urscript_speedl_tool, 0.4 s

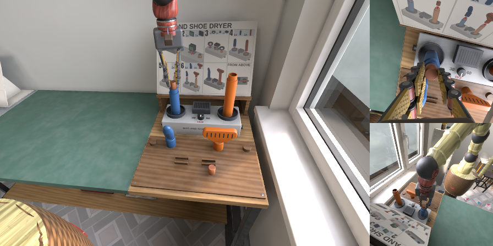R -62 315 620, 0 100 -1, 99 0 14, 23. Base. Camera 517, -3 66 75, 100 5 0

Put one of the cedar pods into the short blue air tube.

speedl(in_tool([-0.001, -0.001, 0.021, 0.00, 0.00, 0.00]), a=5)
rq_move(225)
set_base([0.000, 0.000, 0.000])
